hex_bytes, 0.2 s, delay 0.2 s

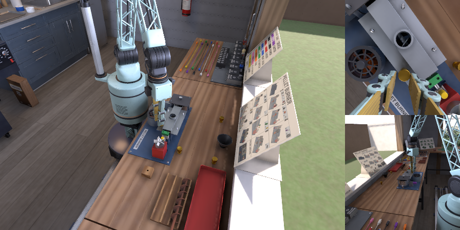R -45 711 766, 1 100 -1, 45 -1 -89, 30. Base. Camera 823, 2 66 75, 100 -3 0

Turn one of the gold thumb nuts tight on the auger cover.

9017D5801800800800D51800800800
